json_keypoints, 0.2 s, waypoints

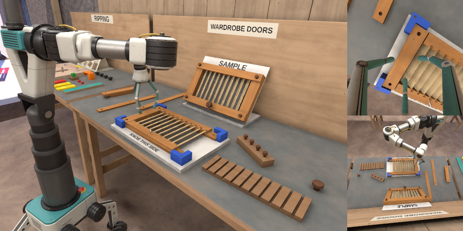R 362 -312 84, 5 -2 -100, -26 -96 1, 81, tips 0 -43 200, 42 24 200, -43 25 200. Base. Camera -488 -1011 549, 77 48 -42, 53 -85 0
{"arm": {"points": [357.0, -308.9, 203.6, 375.8, -262.9, 83.3, 349.2, -360.4, 84.3], "thumb": [0.0, -42.6, 199.7], "index": [42.3, 24.3, 200.0], "middle": [-42.7, 24.9, 199.8]}, "base": [0.0, 0.0, 0.000]}

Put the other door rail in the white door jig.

{"arm": {"points": [361.4, -302.4, 213.4, 380.1, -256.9, 93.0, 353.8, -353.5, 94.0], "thumb": [0.0, -46.6, 199.7], "index": [40.0, 23.0, 200.0], "middle": [-40.7, 23.0, 199.8]}, "base": [0.0, 0.1, 0.000]}
